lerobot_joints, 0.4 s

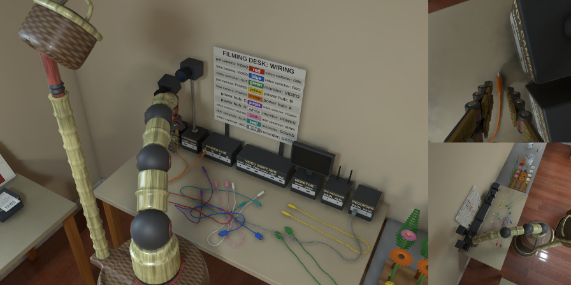R joints -32 59 16 44 0 60 -44, 714 432 905, 0 0 -100, 97 -24 0, 24. Torso joints 296. Base. Camera -595 -626 2271, 66 41 -63, 52 -85 -1
{"j1.pos": -32.2, "j2.pos": 59.5, "j3.pos": 16.0, "j4.pos": 43.9, "j5.pos": 0.0, "j6.pos": 60.2, "j7.pos": -44.1, "grip.pos": 18, "t1.pos": 295.8, "forward.pos": 0.0, "left.pos": 0.0, "turn_left.pos": 0.0}

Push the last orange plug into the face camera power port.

{"j1.pos": -32.2, "j2.pos": 61.2, "j3.pos": 16.5, "j4.pos": 43.3, "j5.pos": 0.0, "j6.pos": 58.3, "j7.pos": -44.1, "grip.pos": 18, "t1.pos": 295.9, "forward.pos": 0.0, "left.pos": 0.0, "turn_left.pos": 0.0}
